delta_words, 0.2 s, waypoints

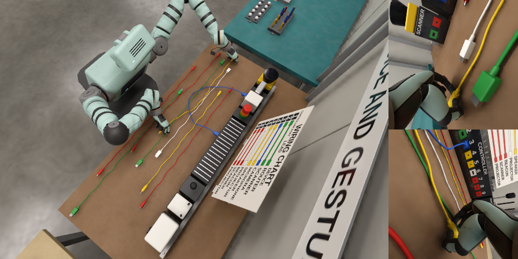R -115 1025 393, -21 91 -36, 76 -7 -65, 7, tips 14 25 90, 15 53 92, 5 37 62. L 307 1025 895, 25 91 32, -82 2 58, 2, tips 15 -28 90, 17 -48 91, 5 -38 53. Base. Camera 1025, 5 93 37, 100 -6 0

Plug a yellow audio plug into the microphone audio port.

R right 0 close 5t500503500i501495500m500500500 L down 1 tipaway 0 close 2t503484492i501515491m500500500 B500500500
